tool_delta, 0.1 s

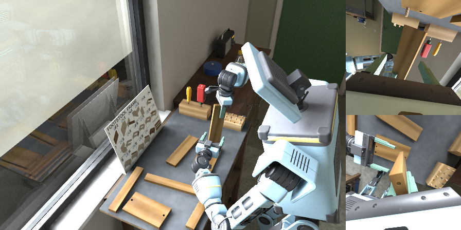R 211 990 1237, -10 99 -6, -15 5 99, 18. L 175 1090 1175, 41 0 91, -91 0 41, 86. Base. Camera 2078, -2 62 78, 100 4 0

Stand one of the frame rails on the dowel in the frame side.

R500497501498497518482 L500500500500500500500 B500500500
